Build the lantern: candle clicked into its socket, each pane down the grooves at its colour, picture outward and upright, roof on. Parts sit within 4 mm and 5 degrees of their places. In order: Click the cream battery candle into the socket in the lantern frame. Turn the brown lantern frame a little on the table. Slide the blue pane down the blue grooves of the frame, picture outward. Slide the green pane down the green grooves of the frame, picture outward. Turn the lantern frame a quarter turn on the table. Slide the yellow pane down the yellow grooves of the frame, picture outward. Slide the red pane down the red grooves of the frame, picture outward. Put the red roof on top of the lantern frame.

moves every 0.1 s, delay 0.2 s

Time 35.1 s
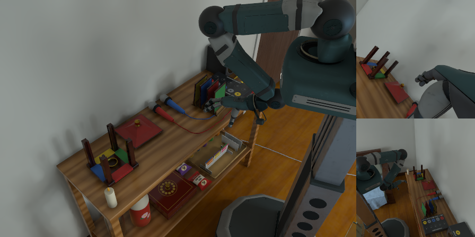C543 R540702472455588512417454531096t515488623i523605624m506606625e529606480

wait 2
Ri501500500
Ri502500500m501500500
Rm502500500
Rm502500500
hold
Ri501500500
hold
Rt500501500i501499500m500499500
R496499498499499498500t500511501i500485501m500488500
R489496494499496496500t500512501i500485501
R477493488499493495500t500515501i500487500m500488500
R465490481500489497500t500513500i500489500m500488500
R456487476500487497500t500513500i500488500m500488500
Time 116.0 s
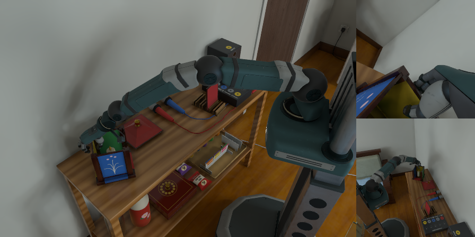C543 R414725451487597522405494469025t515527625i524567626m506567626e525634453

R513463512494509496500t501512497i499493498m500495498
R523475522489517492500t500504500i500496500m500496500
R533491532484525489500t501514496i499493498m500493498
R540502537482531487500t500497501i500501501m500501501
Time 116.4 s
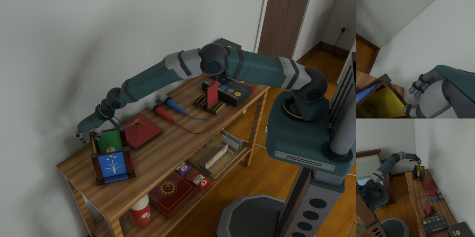C543 R416711453490598519403495474020t515530624i524564625m506565625e528622454

R543508540482534486500m500501500
R544508541482535486500t499493502m500502501
R544508542484536487500
R545507542485537487500
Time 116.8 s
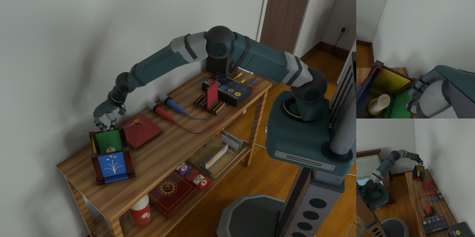C543 R432710466510599495402510514013t516534624i523562625m506562625e532612461

R546506542486539487500
R547505542487540487500
R547504541488540487500
R547503541489541487500
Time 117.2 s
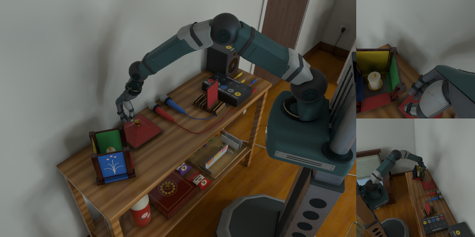C543 R450712481517593466425534556017t515531625i524563626m506563625e537606469

R548504540490541487500
R548503540491542487500
R549503539492542487500
R548503538493542486500
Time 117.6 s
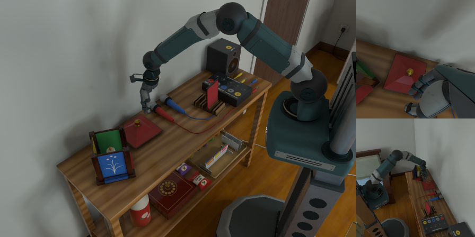C543 R468713497506583445474555580017t515531625i524563626m506563625e543602478

R548503538494542485500
R548503537495542485500
R547502535496542484500
R546502534497542484500
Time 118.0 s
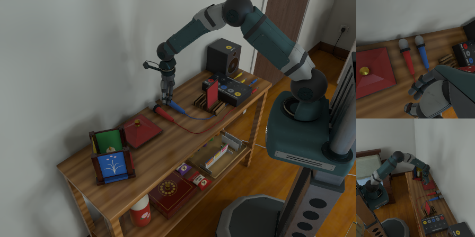C543 R487714513486578440533561572017t515531625i524563626m506563625e549600488

R545502534497542483500
R545502534498542482500
R545502534498541480500
R544502533498540479500
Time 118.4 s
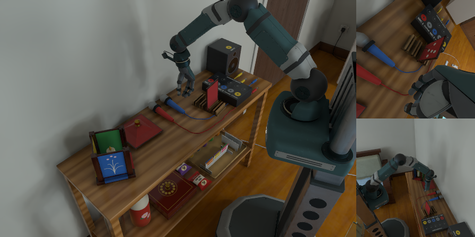C543 R506715528470581449579551535017t515531625i524563626m506563625e554601498

R542502533499539479500
R541502533499538478500
R540502533499536477500
R537502531499533478500
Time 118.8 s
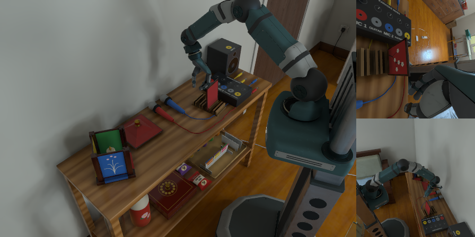C543 R524716543470589466595525482017t515531625i524563626m506563625e560607509

R528502523499524483500
R518501515500515489500
R507500506500507494500
R501500502
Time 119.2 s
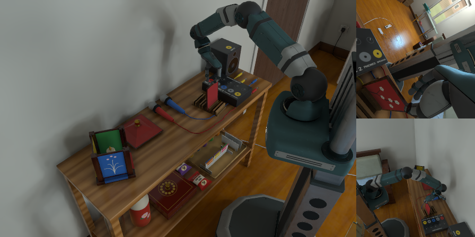C543 R540716557484596476581498441017t515531625i524563626m506563625e565619520

hold
hold
hold
hold
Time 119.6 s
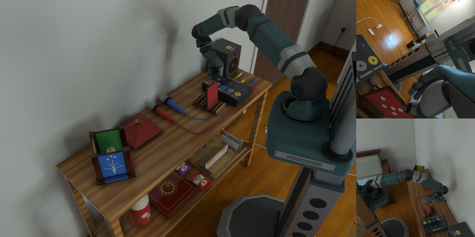C543 R542717559488596476577494436017t515531625i524563626m506563625e566622522

R499507499500499500500
R498514499499498501500
R500522498
R502526498
R505523496500501500500
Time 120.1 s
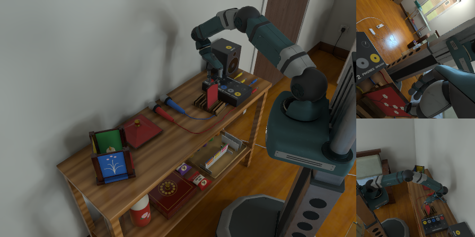C543 R542720558487596475578494438017t515531625i524563626m506563625e565623522

R506516495
R505508497
hold
hold
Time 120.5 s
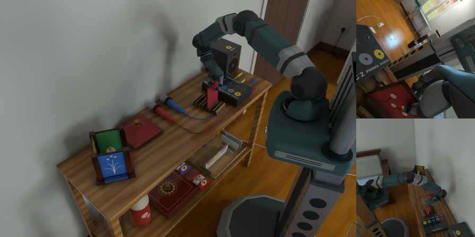C543 R544729557487596475578494437017t515531625i524563626m506563625e565628523

hold
Rt500506500i500494500m500495500
hold
Rt500506500i500493500m500495500
Rt500505500i500493500m500495500
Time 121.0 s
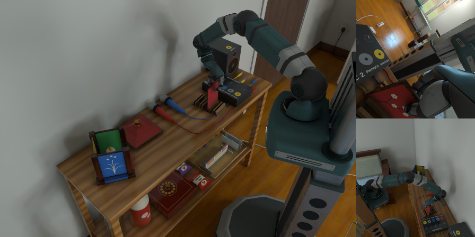C543 R544729557487596475578494437015t515532625i524562626m506562625e565628523

Rt500505500i500493500m500495500
Rt500505500m500495500
Rt500504498i499496498m500499499
Rt501510496i499494497m500497497
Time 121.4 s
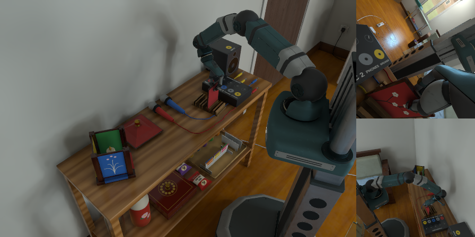C543 R544729557487596475578494437003t515537625i524554627m506556626e565628523

Rt502515494i498492497m499495497
Rt502516494i498492497m499494497
hold
hold
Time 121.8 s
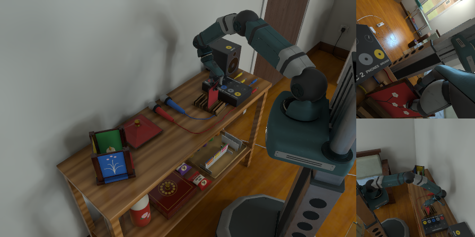C543 R544729557487596475578494437001t515538624i525553626m506555625e565628523

R500493500
R500484500
R500473500
R500464499
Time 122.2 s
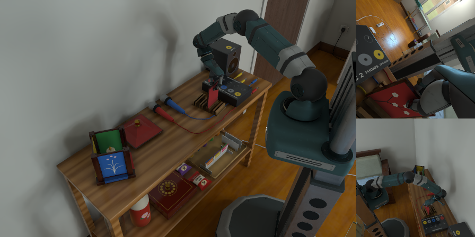C543 R544727557487596475578494437000t515539624i524553626m506555625e565627523

R499456498500499501500
R496452496500496503500
R487459488501488509500
R478470479501478516500
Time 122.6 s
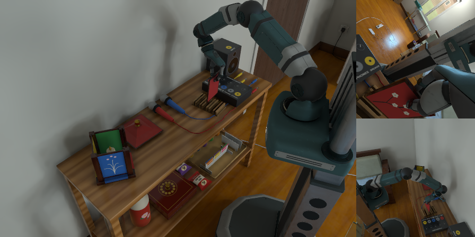C543 R544712556486596476578495438000t515539624i524553626m506555625e567617520

R470482471501470521500
R466490468501465523500
R464494467501462523500
R465494468502461522500
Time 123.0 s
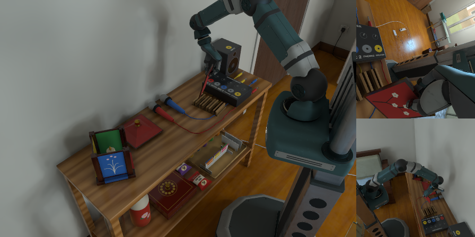C543 R533701546473591470593517467000t515539624i524553626m506555625e567602510

R464494468502460521500
R464494469503459520500
R462494469503458519500
R462493469504458518500
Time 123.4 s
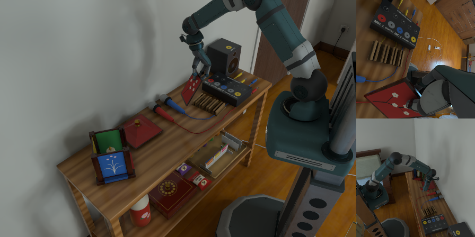C543 R518698532467582454587546520000t515539624i524553626m506555625e565591498

R462493468505457517500
R462493468506457516500i497491496m500494497
R462493468506456515500
R461493467507456514500
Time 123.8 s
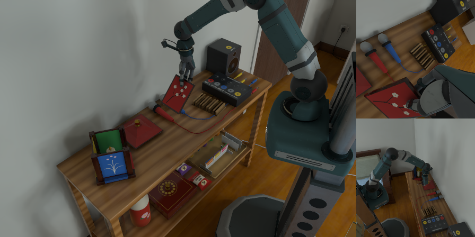C543 R503696517480578441546561565000t515539624i524553626m506555625e563586487

R460493466508456514500
R460492465510457513500
R460492464511457513500
R460492463512457513500
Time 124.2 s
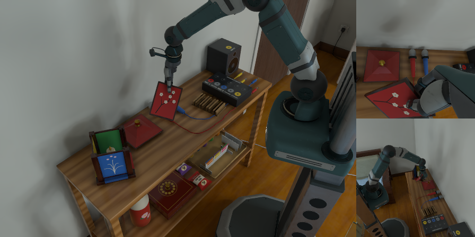C543 R488693503501582443486556581000t515539624i523553626m506555625e561584478

R460493462513457512500
R461492461514458512500
R462493461515460512500
R462493460517460513500
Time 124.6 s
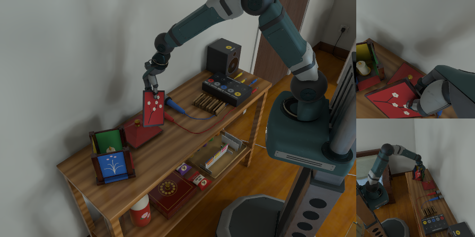C543 R473690489516592464431536563000t515539624i523553626m506555625e558583471

R462493460518461513500
R463493460519462513500
R465494461519465513500
R468495465518469512500
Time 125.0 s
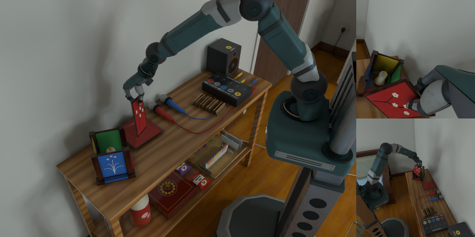C543 R457687474510599496403511520000t515539624i523553626m506555625e555584463

R476496473515477509500
R484498482510485506500
R492498491505493504500
hold
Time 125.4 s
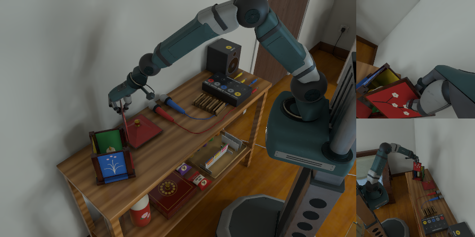C543 R445685463492598520402496481000t515539624i523553626m506555625e552587458

R500500499
hold
hold
hold
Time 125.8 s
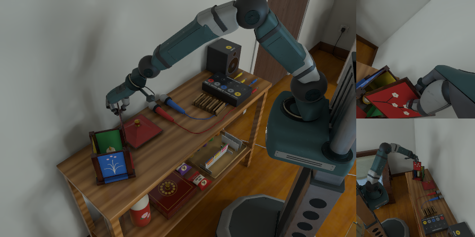C543 R444685461489597522403494477000t515539624i523553626m506555625e551587457

R500503500499501500500
R500506500498502501500
hold
R500502501
hold
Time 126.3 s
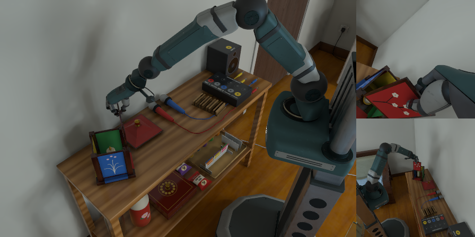C543 R444686461489597521403493478000t515539624i523553626m506555625e551587456

hold
R500500500
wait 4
R500503500
R501506500
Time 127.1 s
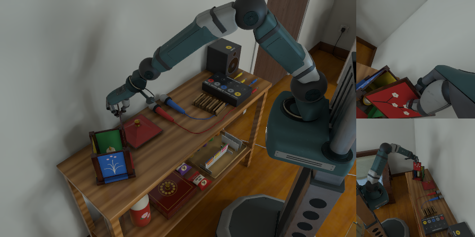C543 R444687461489597520403493479000t515539624i523553626m506555625e550588457

R501507500
R500506500
R500504500
hold
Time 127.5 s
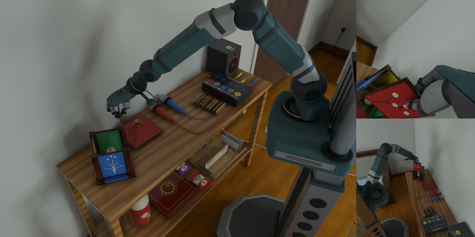C543 R444689461489597520402493479000t515539624i523553626m506555625e550588457

hold
hold
R500505499t503513496i499493498m500495498
R500510499t502512496
R501515499t502511497i499493498m500496498
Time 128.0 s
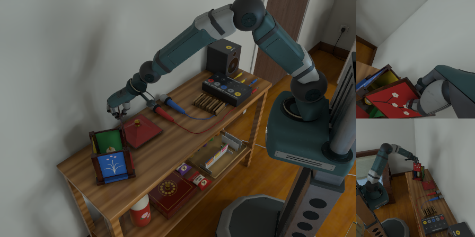C543 R444690461488597520403493479000t515539624i523553626m506555625e549589457

R501519499t502510497
R501524498i498494498
R501529497500499500500t502510497
R500534497t501509497
